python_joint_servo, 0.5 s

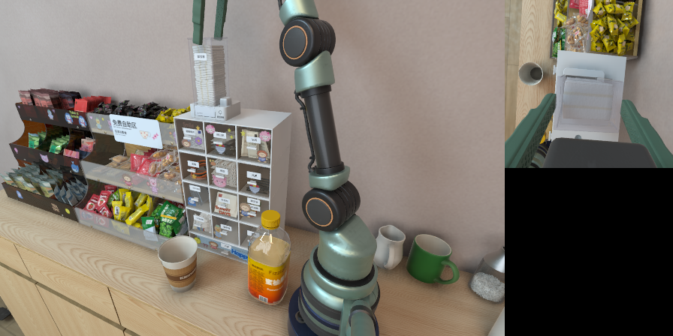R joints 23 12 30 122 -23, 336 -142 1409, 25 -11 -96, 0 -99 11, 71. Camera 16 375 1389, 35 -83 -43, -92 -39 0
arm.servo_j([0.401, 0.206, 0.531, 2.127, -0.410])
arm.gripper.move(0.071)

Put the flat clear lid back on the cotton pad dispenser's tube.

arm.servo_j([0.404, 0.214, 0.528, 2.134, -0.412])
arm.gripper.move(0.080)
